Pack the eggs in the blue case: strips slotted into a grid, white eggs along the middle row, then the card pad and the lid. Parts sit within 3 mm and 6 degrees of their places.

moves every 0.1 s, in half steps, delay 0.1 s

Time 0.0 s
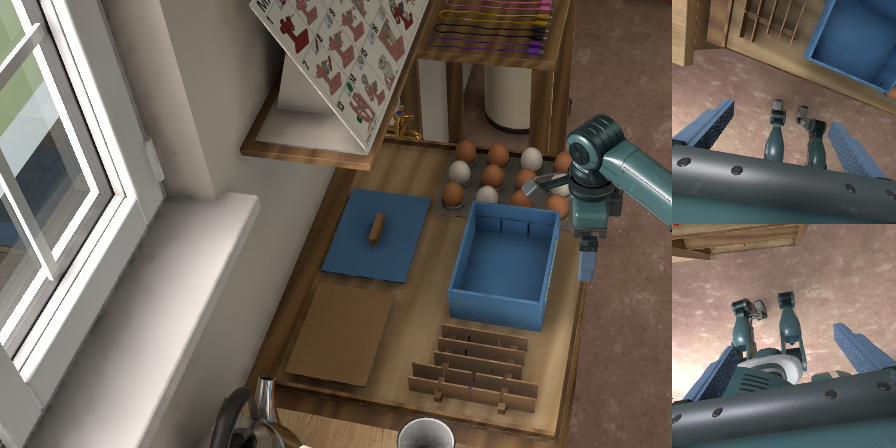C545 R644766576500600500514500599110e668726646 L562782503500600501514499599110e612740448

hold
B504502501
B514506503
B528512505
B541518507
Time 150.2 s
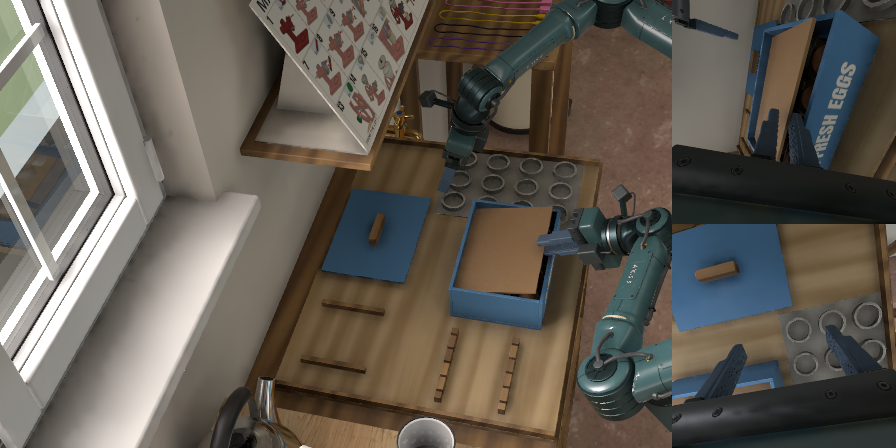C545 R510821591470595509529499596092e590757626 L553827545424555536552584484014e566805457

R395508468504500515500 L512500497493500475500
R399514467504500515500 L521494494494500481500
R408530464503500512500 L527474492497500488500
R425546463 L527452492
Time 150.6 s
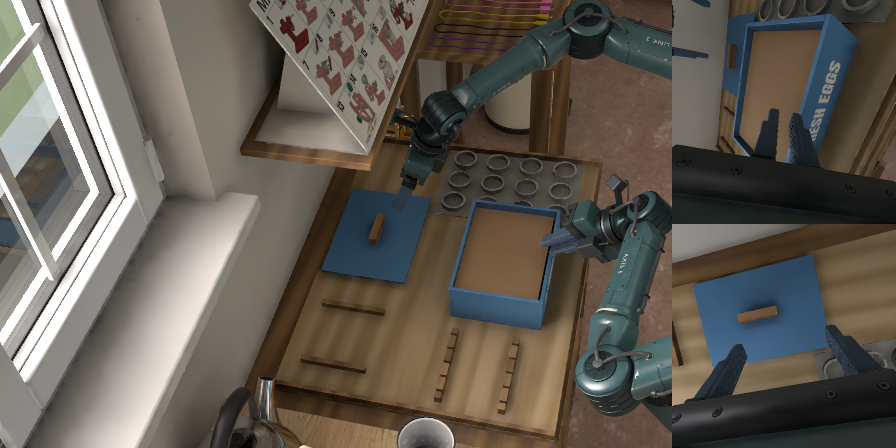C545 R490825584462592512529500596092e578763609 L557825544433566533564574481014e565804459

R449546473 L521454494
R468530484501500502500 L513468496
R485514492 L506484498
hold
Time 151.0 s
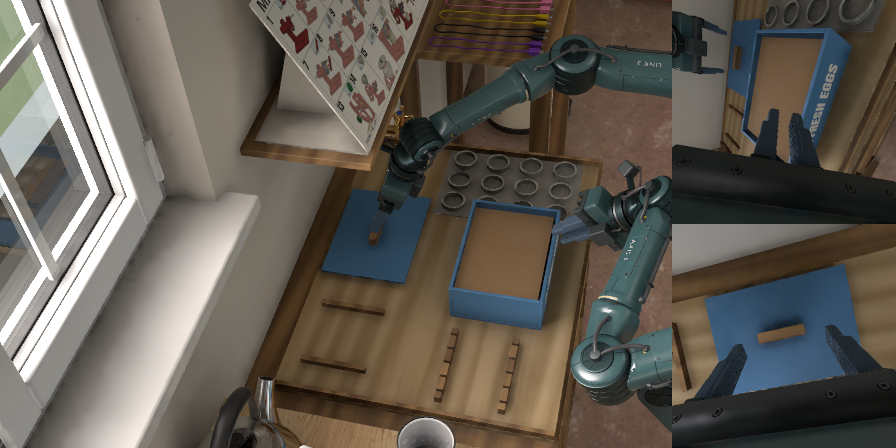C545 R482832580462592512529500596092e573769599 L560818543433567533564574480014e564801461

L500500500
hold
hold
hold
R496512501 L492498488
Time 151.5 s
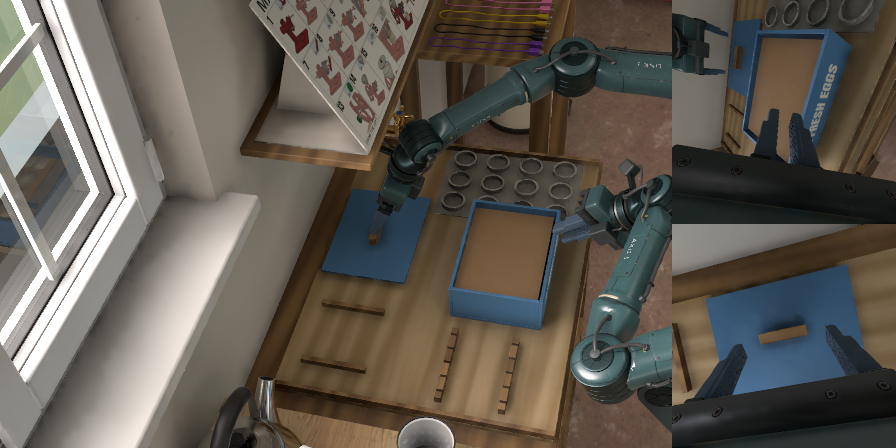C545 R482832580461591512529500596092e573769599 L560818543433567533564574480014e564801461

R494524500 L481498470
R489540499498500499500 L464496446
R485550500 L451494425
R489550499 L445494412
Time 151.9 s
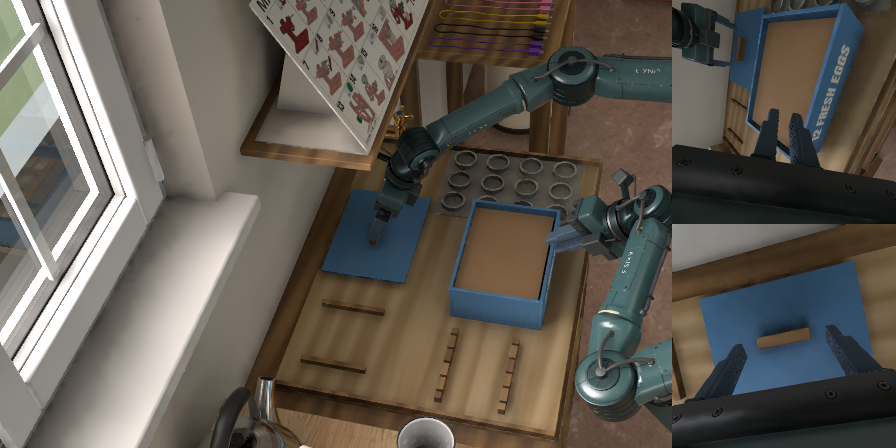C545 R480840580462592511529501596092e572775595 L553817533433567533564574480014e565800447

R496542499500500500466 L442494408e528478375
R498522501 L443494410e537472383
L443492410
L443492410
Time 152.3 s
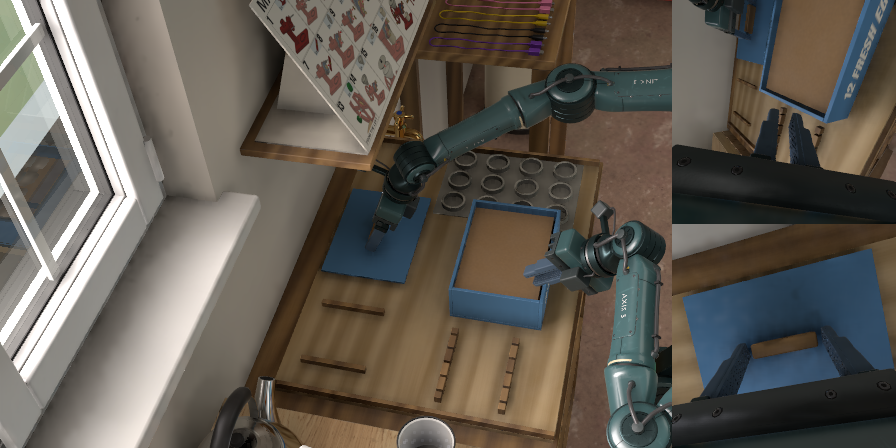C545 R479845580462592511530501596079e571779592 L543816516433567533564574481014e570796428

R500500500 L446494416
L459496437
L474498460
L488498481
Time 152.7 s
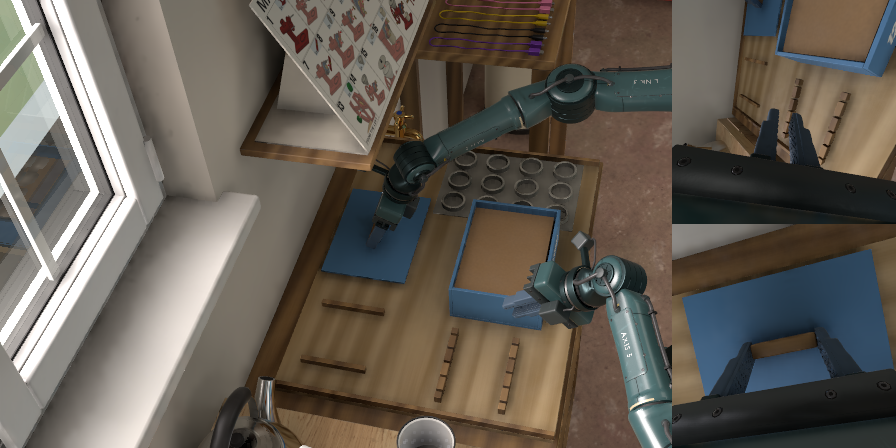C545 R479845580462592511530501596069e571779592 L533814500433567533564574481014e582791409

R500498500
R500488500
R500472500
R500446500
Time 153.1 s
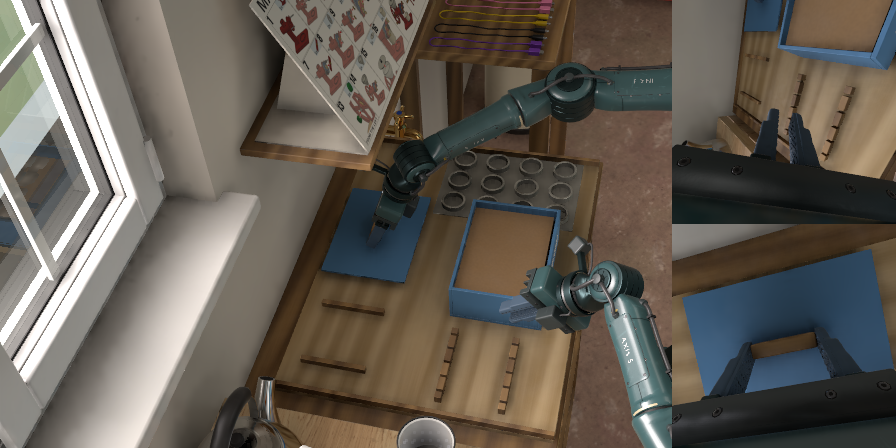C545 R479844580462592511530501596069e571778592 L532814499433567533565574481014e582791408

R502426499
R519424493
R536438481e517440543
R543444477
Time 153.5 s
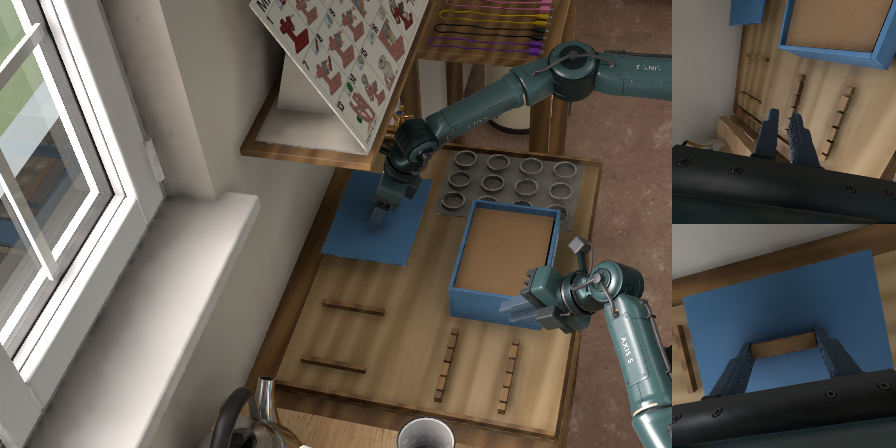C545 R483828578462592511529501596069e573767599 L532814499433567533564574481014e582791408

R549448475 L500500500
R563468467498500499500
R580488458
R589500454
